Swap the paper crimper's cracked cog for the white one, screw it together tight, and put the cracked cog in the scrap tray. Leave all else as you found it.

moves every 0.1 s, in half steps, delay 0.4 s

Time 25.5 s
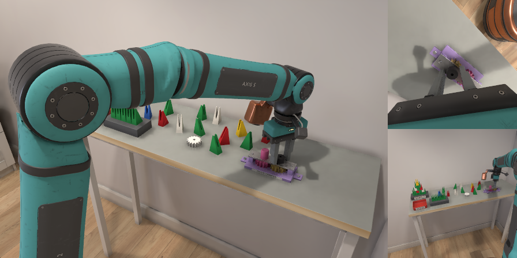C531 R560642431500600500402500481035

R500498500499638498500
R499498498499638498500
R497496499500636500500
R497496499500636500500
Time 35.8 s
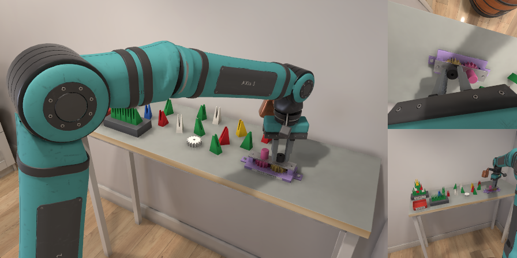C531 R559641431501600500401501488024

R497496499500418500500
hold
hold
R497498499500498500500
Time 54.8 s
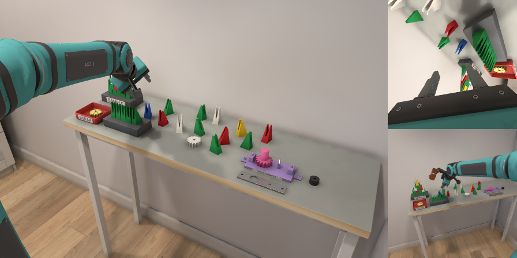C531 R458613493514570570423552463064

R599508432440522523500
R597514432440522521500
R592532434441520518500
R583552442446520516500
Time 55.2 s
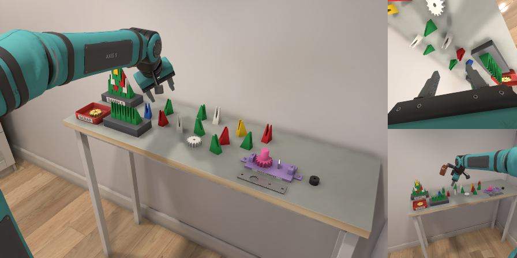C531 R476614482511588545413531461064

R563576455460516512500
R542588469473510507500
R521584480484506503500
R509570489
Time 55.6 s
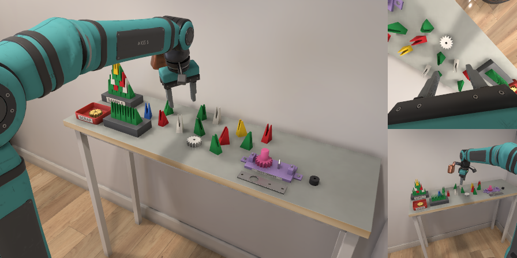C531 R492619471503599513406507466064

R502540495
R499518498
hold
hold
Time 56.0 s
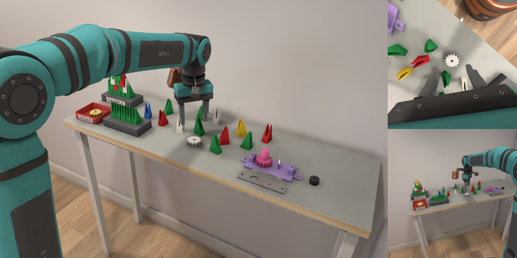C531 R498633467500600500404500470064

hold
R501520497
R501540497
R501562497
R501566497
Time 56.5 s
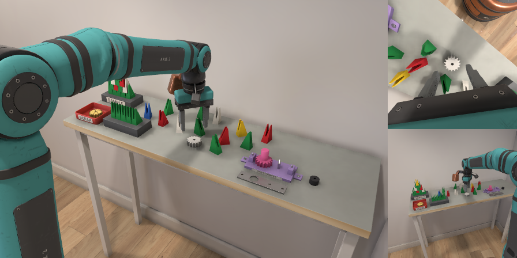C531 R498636467500600500404500471064

R501556497
R501542497
R499522498
hold
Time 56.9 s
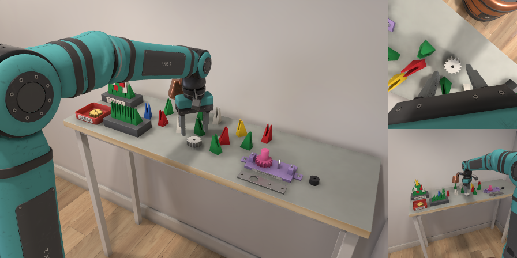C531 R498643467500600500404500470064

hold
R499498498500500500474
hold
hold
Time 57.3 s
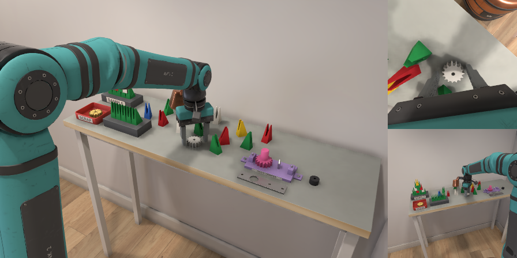C531 R498650467500600500404500470064

hold
hold
hold
R499470498
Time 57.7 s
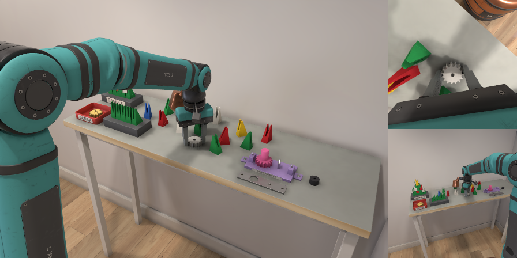C531 R498651467500600500404500470048

R499440498
R501402497502498499500
R507384495503496497500
R533388484515488488500
R560408473526480476500
R587440459535470467500
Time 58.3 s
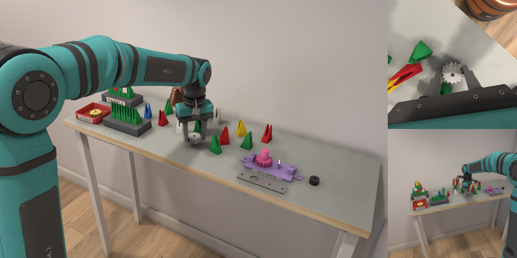C531 R498643467500600500405500470048

R602468452537464460500
R615486446532460457500
R621494439521458457500
R623496432505458465500
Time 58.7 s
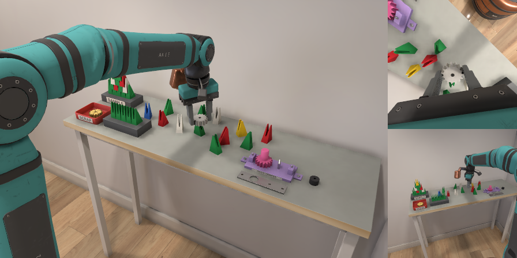C531 R507626463510599513409514461048

R621500428489458474500
R621502427475458490500
R616504424465458502500
R607504425457458517500
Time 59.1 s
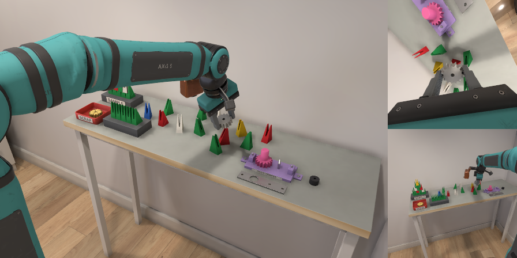C531 R527625454527591531427540445048

R597508426454460526500
R583528435456466532500
R568548445464472531500
R543562464476482521500
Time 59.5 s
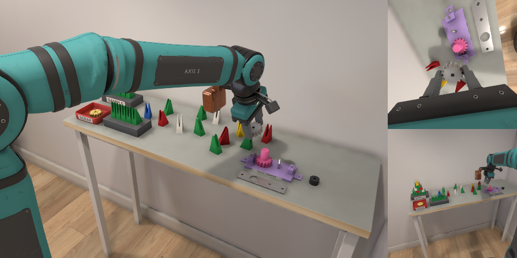C531 R546625441521595522445530422048

R521560480487490511500
R504540494
hold
hold
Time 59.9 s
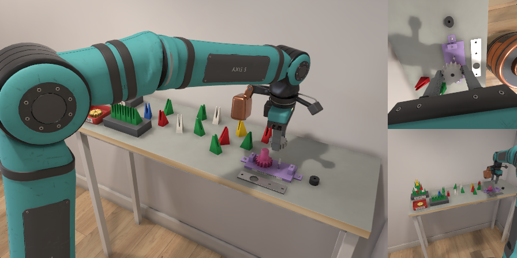C531 R559632431502600503458503409048

hold
hold
hold
hold
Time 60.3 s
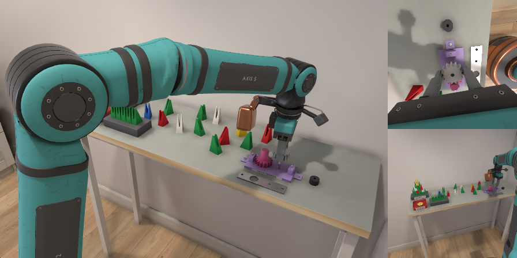C531 R560637431501600500459500409048

R498500501
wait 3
R497496499
hold
R497498499
R497504499
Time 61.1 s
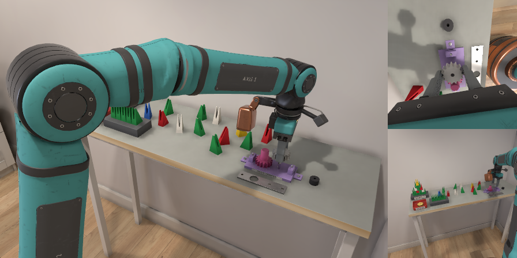C531 R560637431500600500459500409048

R497512499
R497520499
R497526499
R498524501
R500518500
R499512498
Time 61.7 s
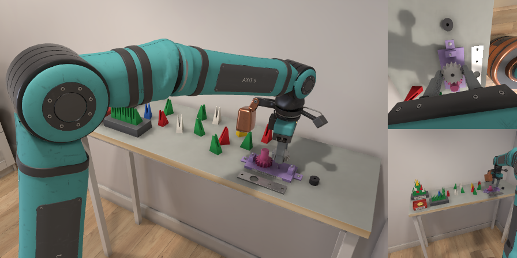C531 R560639431500600500459500409048

R499506498
R497502499
hold
hold
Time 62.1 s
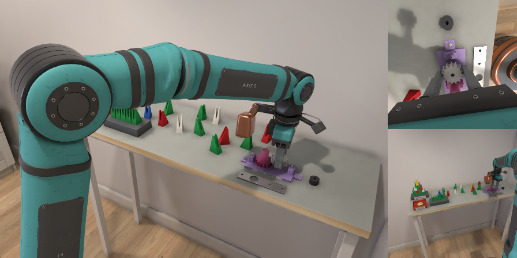C531 R560643431500600500459500409048

hold
R497504499
R497510499
R497516499
R497516499499500503500
R497516499
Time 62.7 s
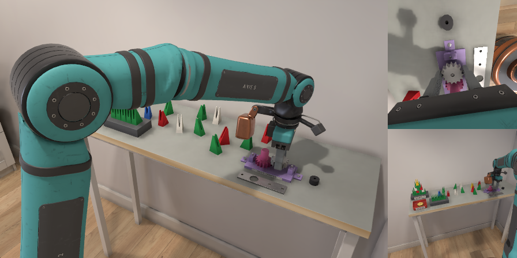C531 R560644431501600500459500409048

R497512499
hold
R497502499
hold
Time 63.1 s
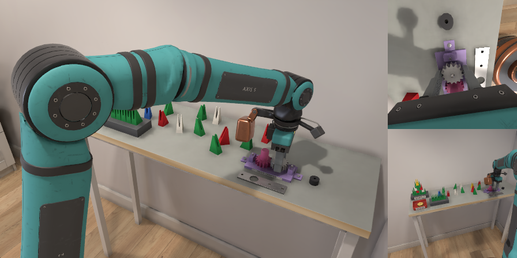C531 R560647431500600500459500409048

hold
R497500499500500500512
hold
hold
hold
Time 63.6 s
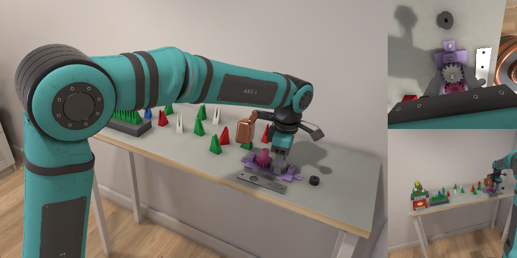C531 R560648431500600500459500409048

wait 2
R499476498
R499454498
R497428497
R492420494
R470434474500506500500
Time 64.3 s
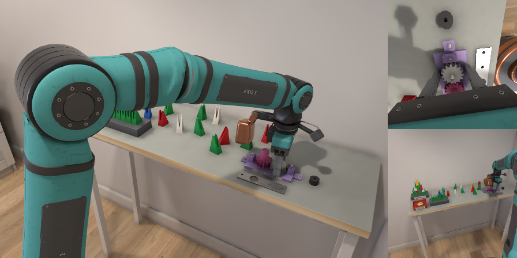C531 R560648431500600500459500409060

R446460453500514500500
R428486438500518500500
R427502436500518500484
R448520454500512500500
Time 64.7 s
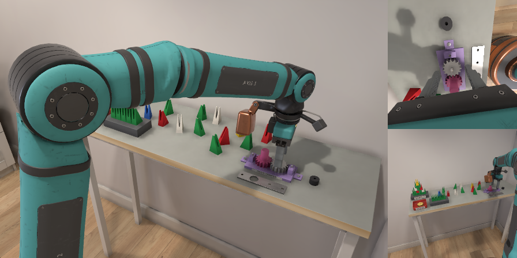C531 R559637430500600500459500409060

R469530473
R488524489500502500500
R494512496
hold
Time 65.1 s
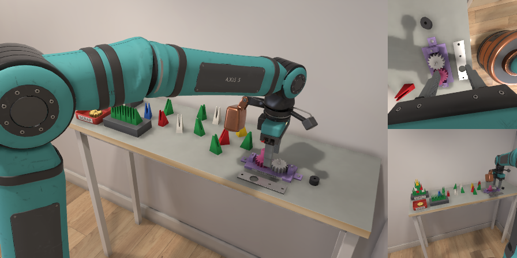C531 R548635421500600500450500413048

hold
hold
hold
hold
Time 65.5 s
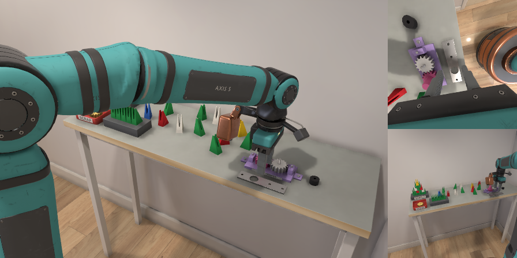C531 R546639418500600500449500414044

R497514499
R497534499500502500500
R497550499
R499554498
R497546499
R497536499
R497520499
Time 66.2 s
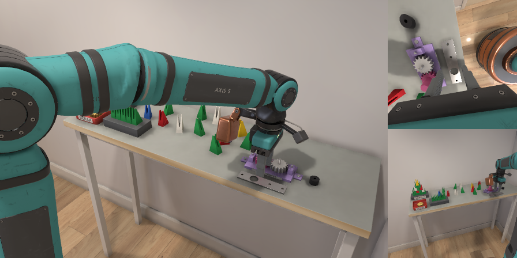C531 R545643418500600500448500414044

hold
hold
R500498500500500500476
hold
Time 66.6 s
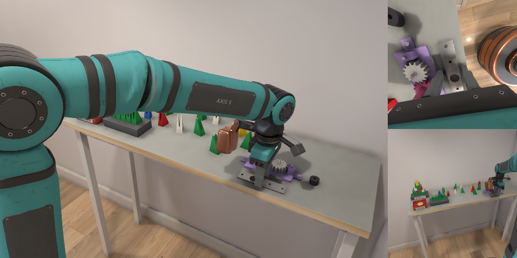C531 R545650418500600500448500415044

hold
hold
hold
hold
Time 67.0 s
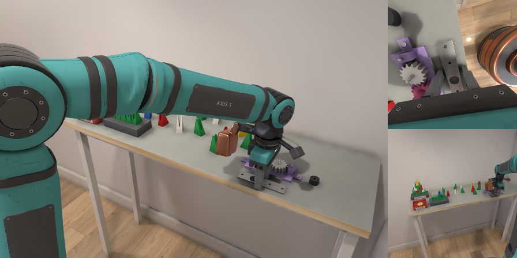C531 R545651418500600500448500415033

R497474499
R497450499
R497422499
R501412502
R511416519
R525430542
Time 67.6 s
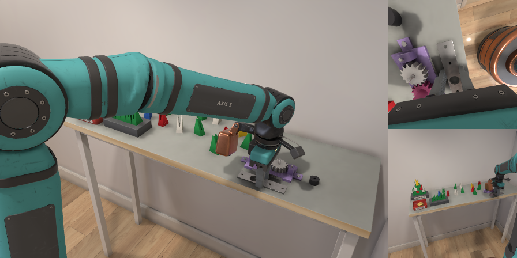C531 R545650418500600500448500415031

R538458567500498500500
R546480577
R538504567
R526514546
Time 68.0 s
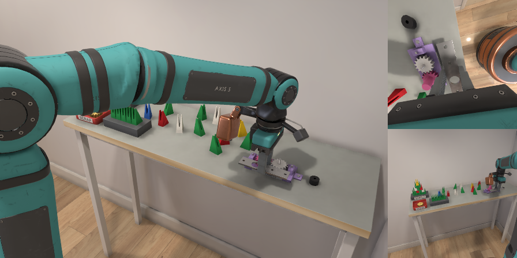C531 R546636420500600500448500415031

R512514523
hold
hold
hold
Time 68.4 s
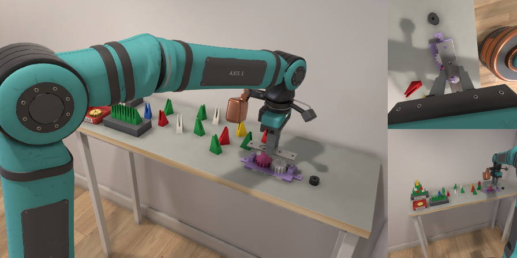C531 R554633432499600500449499414031

R499508498
R499518498
R499528498
R499528498
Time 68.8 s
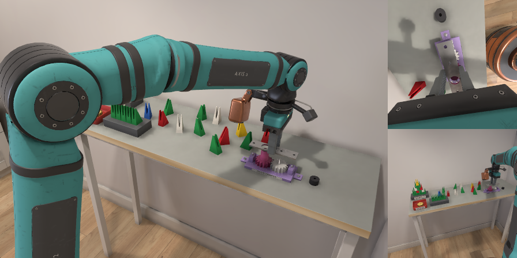C531 R555635434500600500449500414031

R497528499
R497528499
R497526499
R499520498
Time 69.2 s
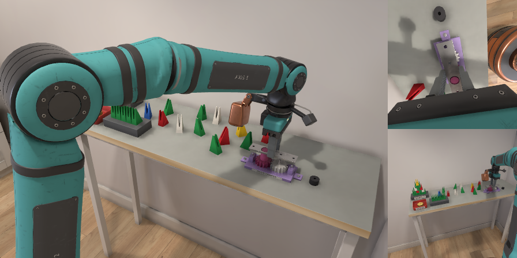C531 R555639434500600500449500414031

R499512498
hold
hold
R497500499500498500513
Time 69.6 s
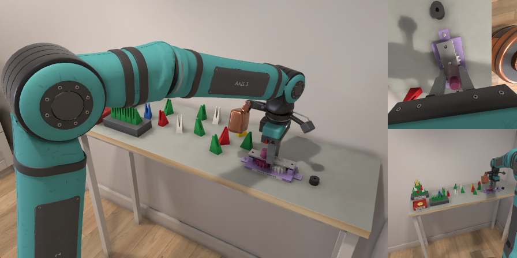C531 R555644434500600500449500414031

hold
hold
hold
hold
hold
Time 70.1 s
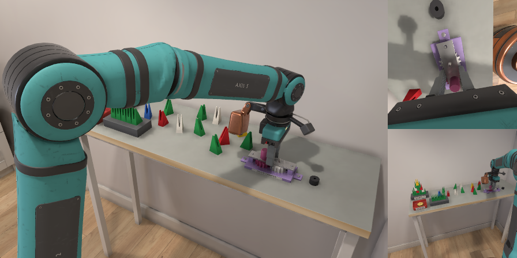C531 R555644434500600500449500414041

R500470500
R503444497500498500500
R521426486500486500500
R545432472500472500500
R577456454500452500500
R600480440500436500500
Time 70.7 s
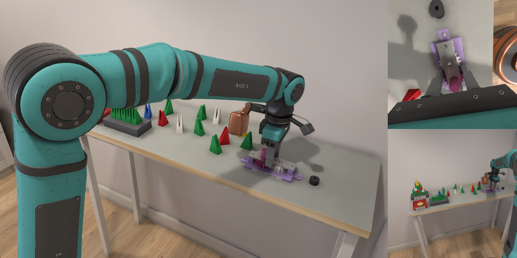C531 R555643434500600500450500414044

R610500432499428498500
R605512436499430498500
R577528452499448498500
R545540472499470498500
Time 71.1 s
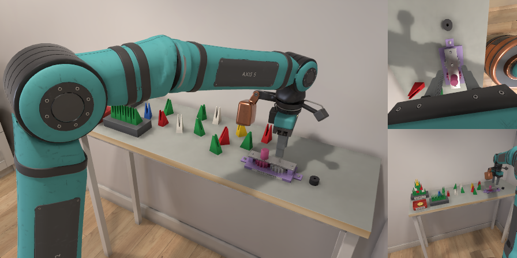C531 R564632429500600500467500406044

R517532488499488498500
R502516495
hold
hold
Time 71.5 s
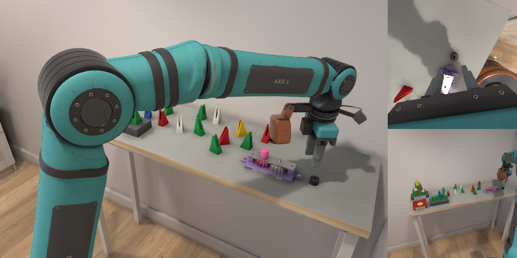C531 R580635419500600500504500400044

hold
R498514501
R498532501
R498548501
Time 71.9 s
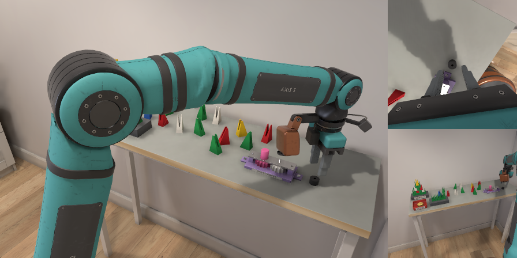C531 R582639418500600500507500400044

R498550501
R498544501
R498534501
R498520501
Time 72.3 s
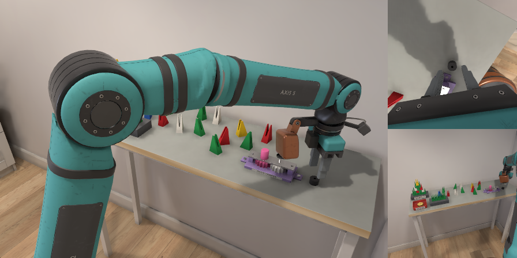C531 R582643418500600500507500400044

R497508499
hold
R497496499500500500469
hold
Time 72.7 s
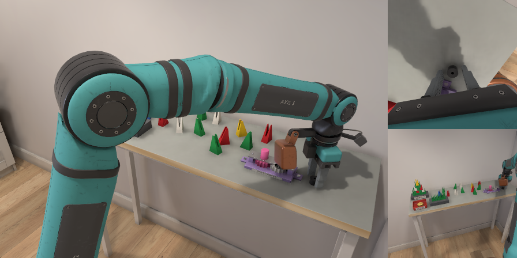C531 R582650418500600500507500400044

hold
hold
hold
hold
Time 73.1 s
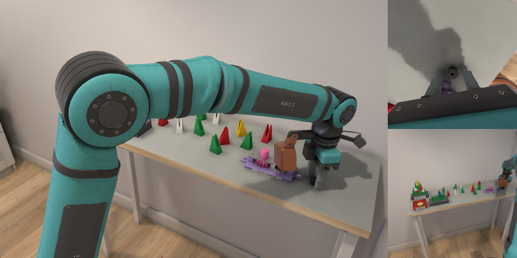C531 R582651418500600500507500400025

R500474500
R498448501
R492420503500498500500
R482412508500492500500
R452430527500478500500
R423456546500466500500
